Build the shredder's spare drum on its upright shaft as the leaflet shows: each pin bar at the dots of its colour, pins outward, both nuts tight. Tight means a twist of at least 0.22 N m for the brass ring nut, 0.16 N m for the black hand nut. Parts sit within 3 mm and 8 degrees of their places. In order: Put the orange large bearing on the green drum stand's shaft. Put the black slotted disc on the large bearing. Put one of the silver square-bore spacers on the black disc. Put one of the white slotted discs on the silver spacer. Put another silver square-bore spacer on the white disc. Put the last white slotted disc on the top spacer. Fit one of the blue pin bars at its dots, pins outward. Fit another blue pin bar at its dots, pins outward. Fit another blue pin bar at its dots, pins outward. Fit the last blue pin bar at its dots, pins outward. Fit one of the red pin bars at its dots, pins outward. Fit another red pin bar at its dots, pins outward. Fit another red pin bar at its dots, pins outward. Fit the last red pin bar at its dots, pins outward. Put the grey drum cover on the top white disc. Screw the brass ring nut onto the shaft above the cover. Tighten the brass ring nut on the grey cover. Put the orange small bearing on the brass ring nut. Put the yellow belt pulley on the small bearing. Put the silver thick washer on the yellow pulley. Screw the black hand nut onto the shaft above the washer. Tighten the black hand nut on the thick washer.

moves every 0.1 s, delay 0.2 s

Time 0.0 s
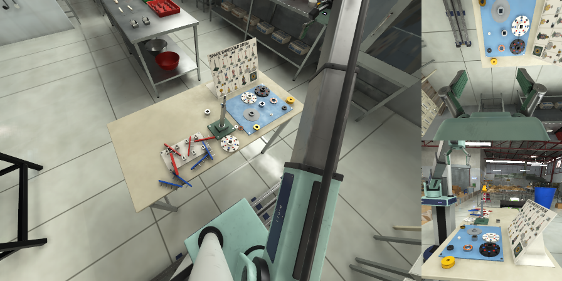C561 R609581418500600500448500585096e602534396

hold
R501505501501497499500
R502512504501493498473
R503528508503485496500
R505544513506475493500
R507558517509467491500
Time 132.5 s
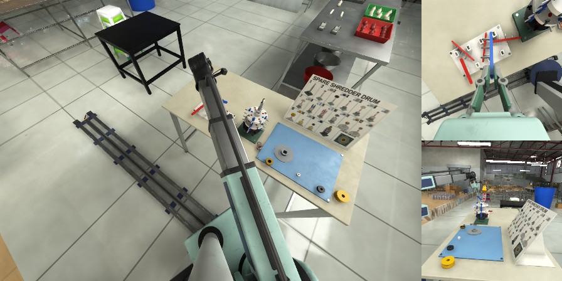C561 R506633396528595516545502411007e497584363

R558454504495527521500
R559461500497528522500
R561470495499529523500
R563482488501530524500
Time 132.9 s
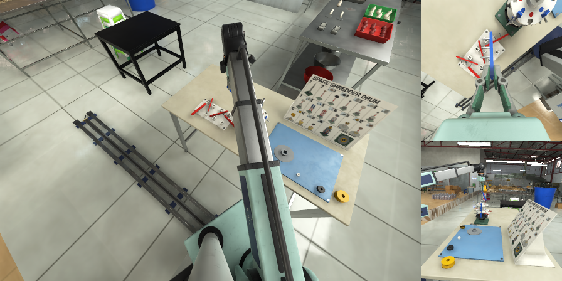C561 R525615398506600503514502401007e524566373

R565491483503530524500
R567501477506531524500
R567508474508531523500
R561513474509528521500
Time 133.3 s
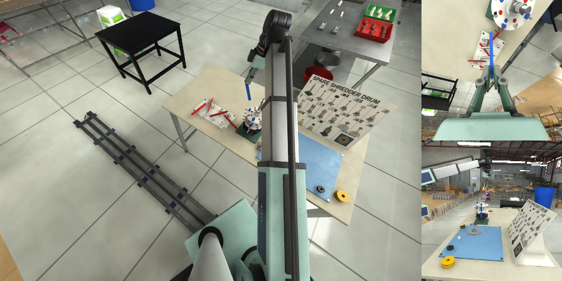C561 R547608395479598506478501402007e557560368

R552515478509524517500
R534515486507516511500
R517513493
R506509498
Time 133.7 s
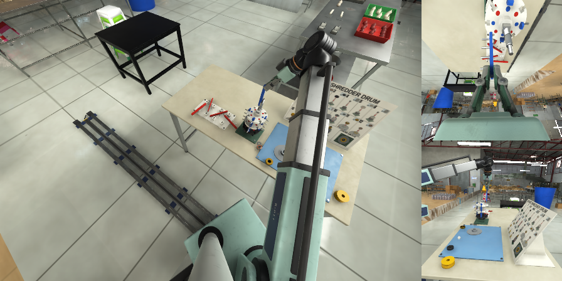C561 R568611387459588526446500416007e584569349

R501504500
hold
hold
hold
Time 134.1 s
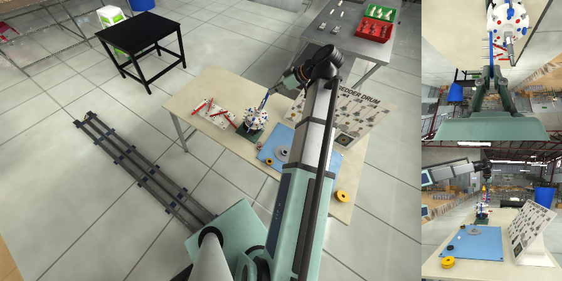C561 R573615385458585531440500420007e589573344

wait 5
R500501500
R500502501
R500503501500499500500
R500504501
R500505500
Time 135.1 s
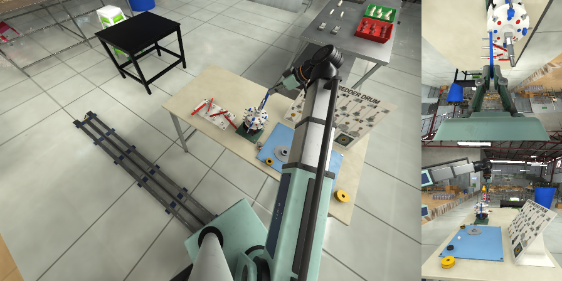C561 R573615385458585531441500420007e589574344

R500506500
R500506500
R500505500
hold
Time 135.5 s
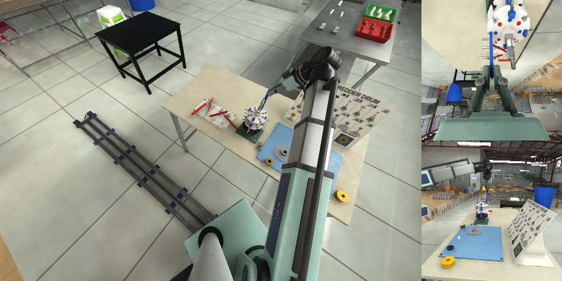C561 R573617385457585531441500419007e589575345

hold
hold
R500503500
R500508500
R500516500
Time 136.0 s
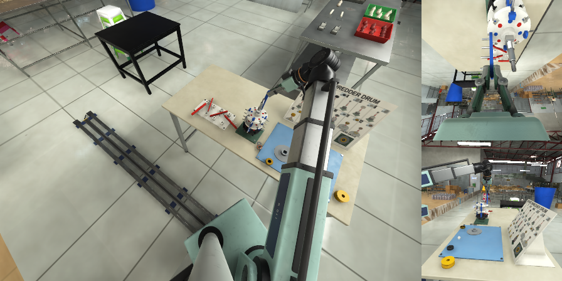C561 R573618385457585531441500419007e589576345

R500522500
R500525500
R500526500
R500524500
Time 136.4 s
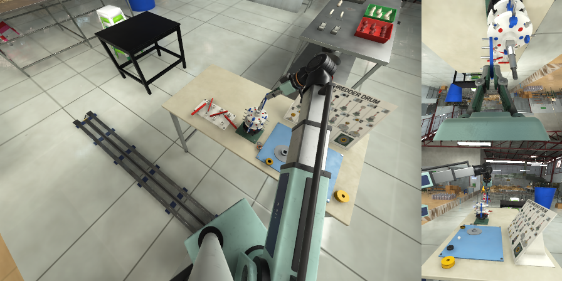C561 R573623385457585531441500419007e589580345

R500523500
R500524500
R500526500
R500528500
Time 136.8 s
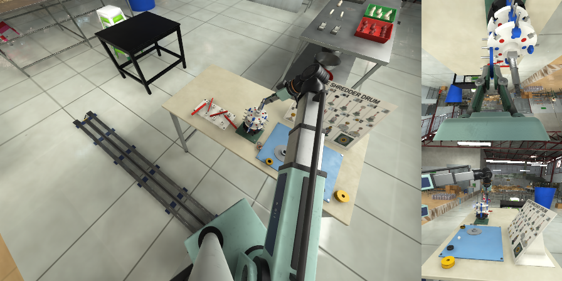C561 R573632385457585531441500419007e589588345

R501526500
R500521500
R500514500
R500507500
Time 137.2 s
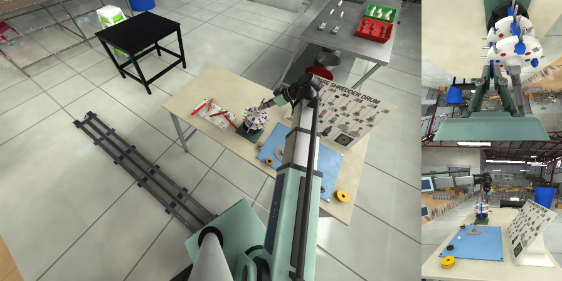C561 R573641385457585531441500419007e589595344

R500503500500500500510
R500501500500500500509
hold
hold
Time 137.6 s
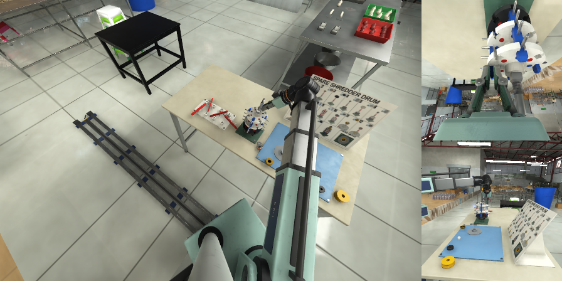C561 R573644385457585531441500419008e589599344

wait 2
R503494497
R505488496499500500516
R504480499498500499500
R499477507496500499500
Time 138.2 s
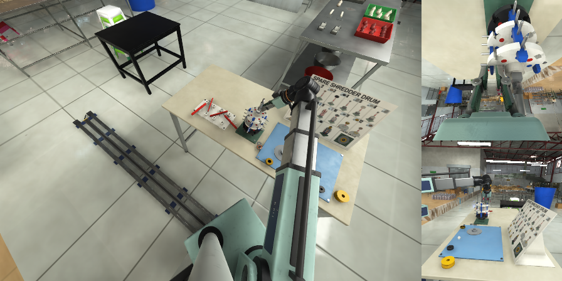C561 R573644385457585531441500419016e589598344

R484479524493501497500
R468484538489501495500
R453491543488501490500
R446496538488501485500
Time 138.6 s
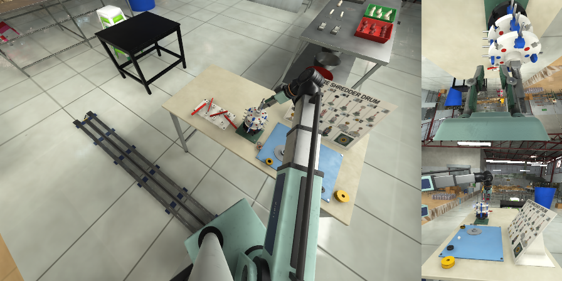C561 R573636387459587528441497419033e588591348

R439502526489500477500
R435507517491499471500
R431510510493497465500
R430511506494495463500
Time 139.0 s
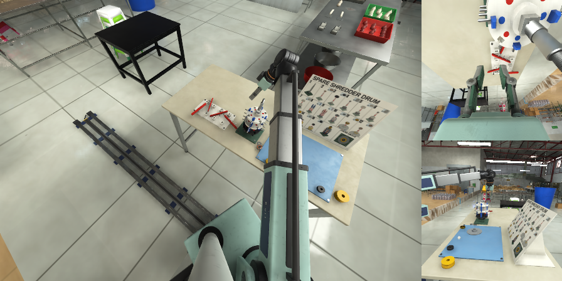C561 R555635400474595515439496421033e566585368

R429510505495492462500
R429510505496491462500
R429510505497489461500
R429510505497487461500
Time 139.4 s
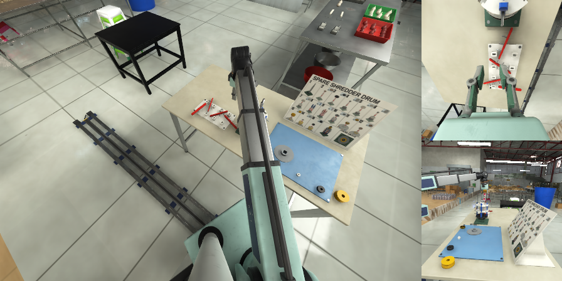C561 R531638403515599506446514417033e525587375

R429512505497485462500
R431515504499484463500
R435521503501483463500
R439527501503481464500
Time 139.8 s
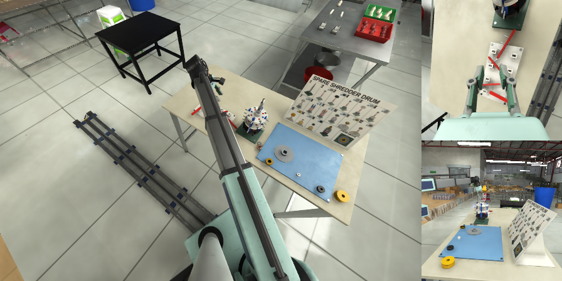C561 R507642405557582508469530410033e482598377

R444535499505479465500
R448542497506477466500
R453550495506475467500
R455555494505473469500
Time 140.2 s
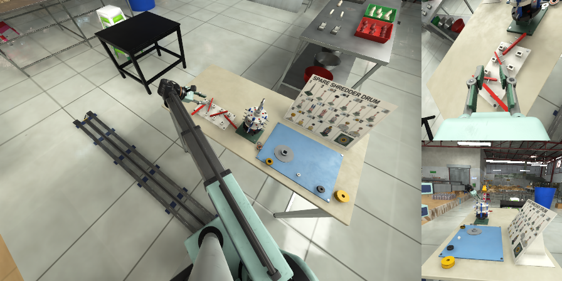C561 R485651406583550525505538408033e450621370

R457556493502472472500
R460553494500473475500
R468543495498478481500
R478530496498484487500
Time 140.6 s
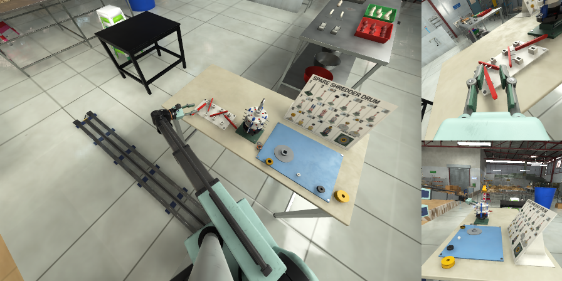C561 R469669404583516554546534418033e436655354

R488516498498491493500
R495507499
hold
hold
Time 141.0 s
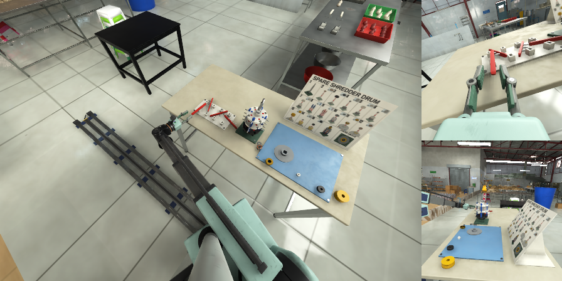C561 R460681402571502570568521430033e434672344

hold
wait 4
R501504502
R503509504
R507513507
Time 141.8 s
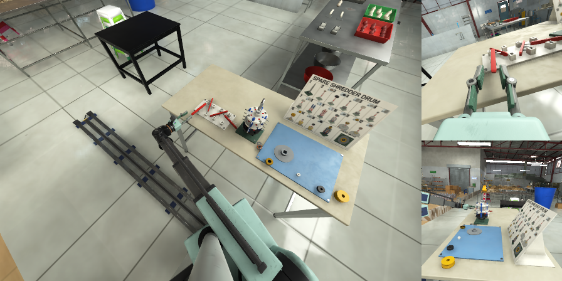C561 R460681402571502571569521431033e434672344

R509514509500500499500
R511511511
R511507511
R510503509
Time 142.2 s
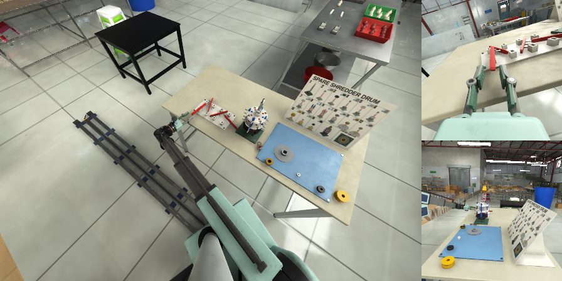C561 R461685404571502571569520431033e436676345

R507502507
hold
hold
hold
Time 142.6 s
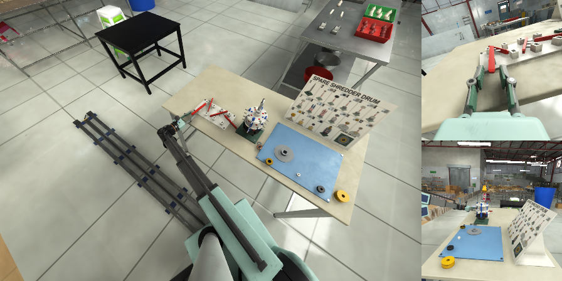C561 R465687408571502571569520430033e438677348

R500500500500500500468
hold
hold
hold
hold
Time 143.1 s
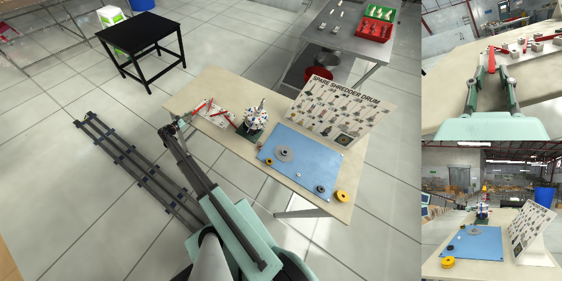C561 R465687408571502571569520430030e439678349

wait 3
R500494499
R501486498500500501500
R505475496498500503500
R512465494496501507500
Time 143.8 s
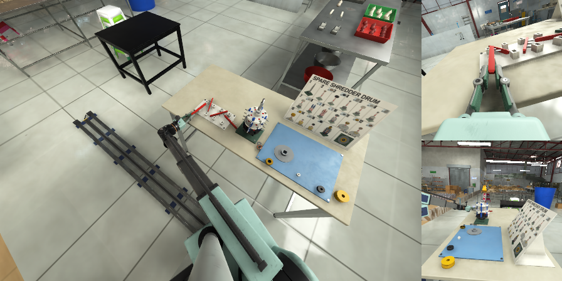C561 R465687408571502571569520430013e439677349

R526459490490504515500
R539458485485506524500
R548458481480507532500
R553458479478507536500
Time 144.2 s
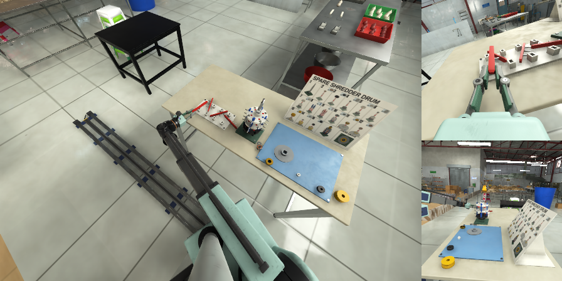C561 R469676406571511569566522428013e442663347

R554457478477508538500
R555457478476508538500
R554457478476508538500
R554457478476508538500
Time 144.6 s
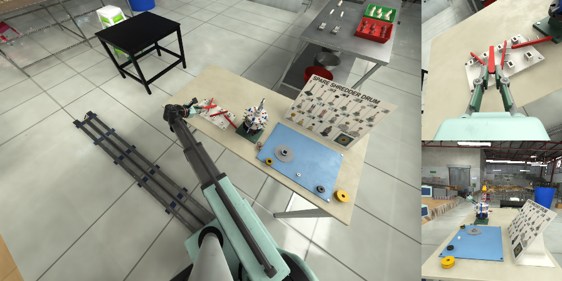C561 R487662400563555555549526417013e463629347

R553457478476508538500
R553456478476508537500
R554455478478507534500
R555454479481506530500
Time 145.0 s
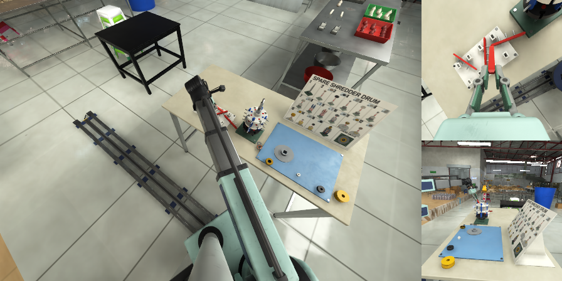C561 R506647392534590529530519406013e494599352

R555454479485505523500
R556455480489504517500
R556455480493502510500
R556457480
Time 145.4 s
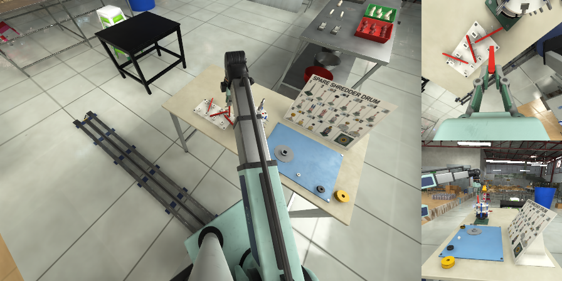C561 R524631384499600505518505402013e527580357

R551463482
R542472485
R527488491
R513500496
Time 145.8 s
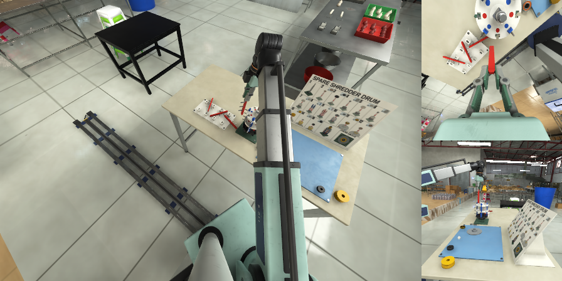C561 R543616377490599500516501401013e548567354

R504505499
hold
hold
hold
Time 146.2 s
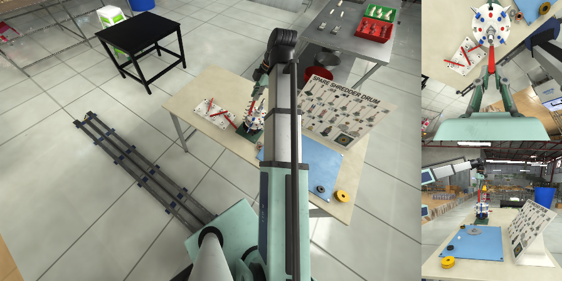C561 R550613375490600499516501401013e554565352

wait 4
R500500500499500500500
hold
hold
hold
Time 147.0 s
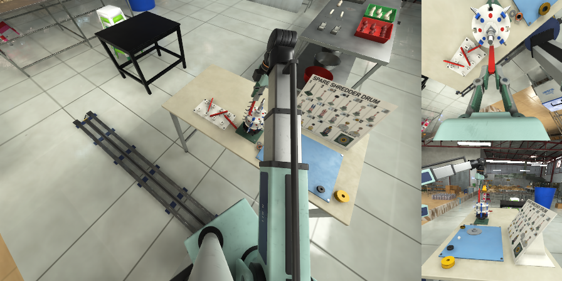C561 R550614375490600499516500401013e554565352

hold
R500501500
R500502500
R500503500
R500504500
R500505500
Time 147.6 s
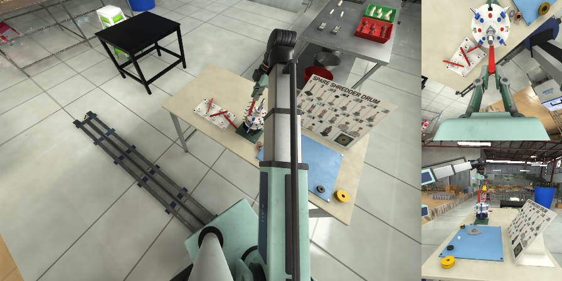C561 R550614375490600498516500401013e554566353

R500506500
R500505500
R500504500
hold
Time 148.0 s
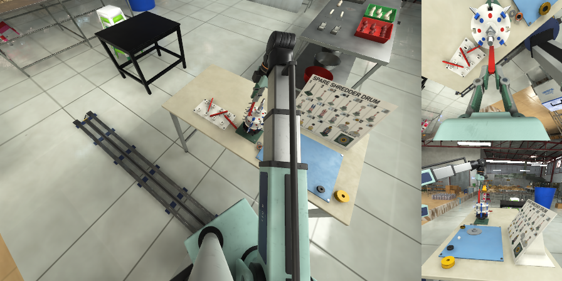C561 R550616375490600498516500401013e554567352

hold
hold
R500504500
R500508500
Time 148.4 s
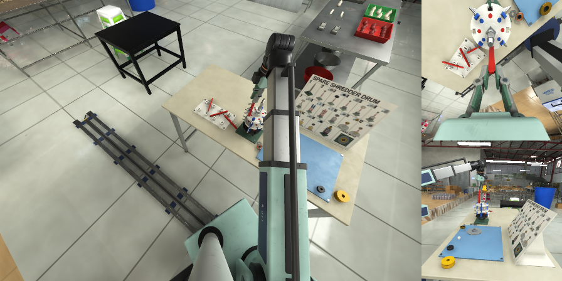C561 R550617375490600499516500401013e554568352

R500516500
R500522500
R500526500
R500526500
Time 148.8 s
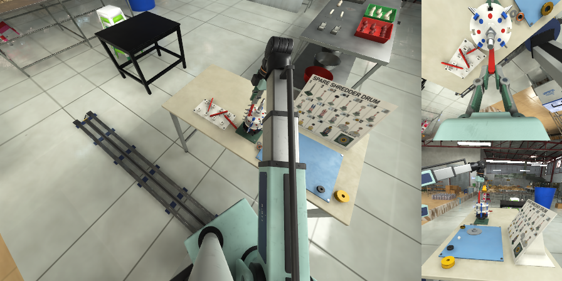C561 R550620375490600498516500401013e554570352

R500524500
R500523500
R500524500
R500527499
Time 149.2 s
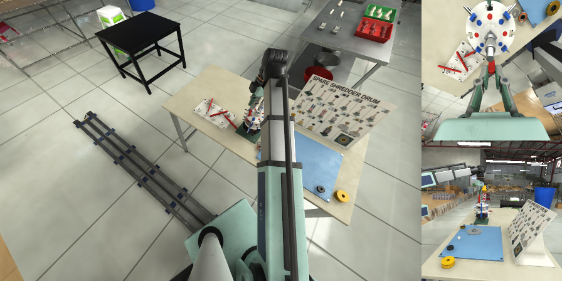C561 R550629375490600498516500401013e554578352

R500528499
R500526499
R500522500
R500517500
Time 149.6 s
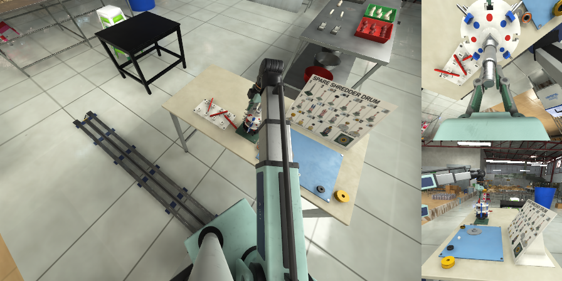C561 R550638375490600499516500401013e554586351

R500512500
R500507500
hold
R500501500499500500510
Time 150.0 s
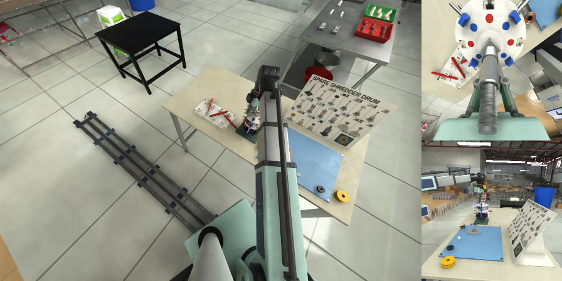C561 R550644375490600499516501401013e554591351

R500501500499500500509
hold
R500500500
hold
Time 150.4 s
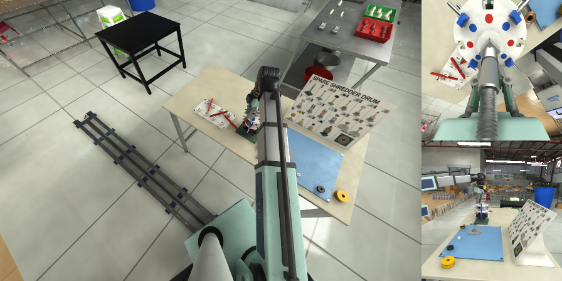C561 R550645375490600498516500401022e554592351

hold
R500493500
R499487501500501500500
R496482506500504499500
R491483514499510498500
R483496528496520495500
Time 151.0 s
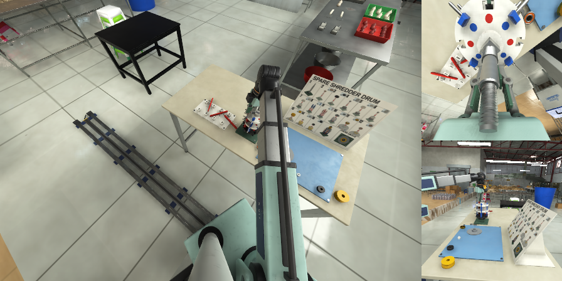C561 R550643375490600498516500401022e554591352

R474511542493530493500
R468523552491537491500
R465528556490540492500
R464529556489541493500
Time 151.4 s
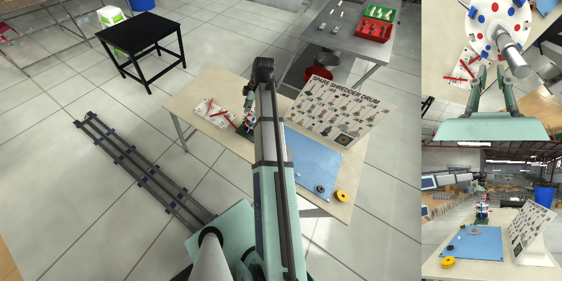C561 R545640383494600496496496400022e547588361

R463529556488541494500
R463529556487542496500
R463529556487542497500
R463529556487543499500
